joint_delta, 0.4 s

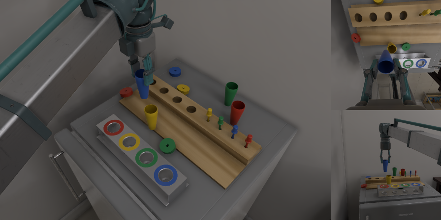R joints -18 101 183 201 0 -101 18, 840 253 210, 0 0 -100, 0 -100 0, 38. Torso joints 637. Camera 516 -172 652, 47 49 -74, 71 -70 -1

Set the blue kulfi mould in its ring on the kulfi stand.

R562502461460500497438497
